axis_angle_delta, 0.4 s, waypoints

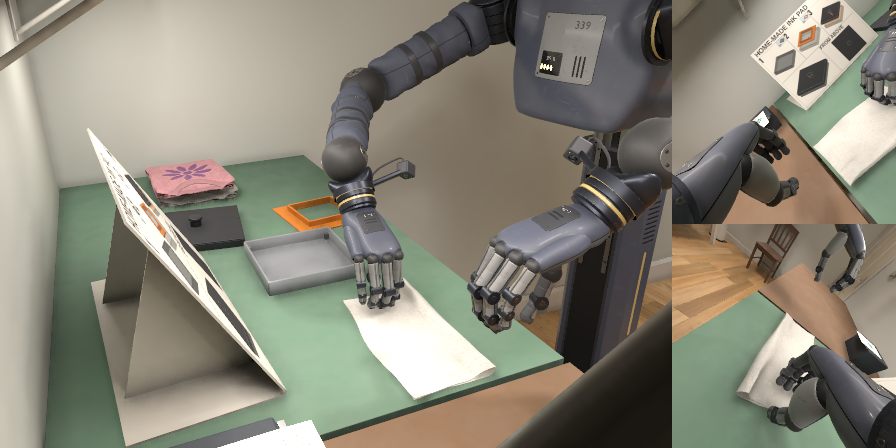R 557 65 17, 0 5 -100, 16 99 5, 29, tips 15 16 125, 21 60 126, 4 60 126, -12 61 122, -28 63 109. L 575 328 132, 16 -6 -98, -93 34 -17, 35, tips 15 -22 124, 21 -72 126, 4 -72 125, -13 -73 122, -28 -74 109. Camera 1016 711 483, -46 -79 -40, -86 51 -2

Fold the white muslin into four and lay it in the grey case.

right position: 0.1 0.7 -0.4; rotation: 0.99 -0.15 -0.02 0.4; gripper: 0.7; thumb: 0.1 1.4 -0.1; index: 0.0 -1.0 0.0; middle: 0.0 -0.9 0.0; ring: 0.0 -0.8 0.0; little: 0.0 -1.0 0.0
left position: 0.1 0.0 -0.1; rotation: -0.39 0.91 0.12 0.1; gripper: 3.5; thumb: 0.0 0.0 0.0; index: 0.0 0.0 0.0; little: 0.0 0.0 0.0
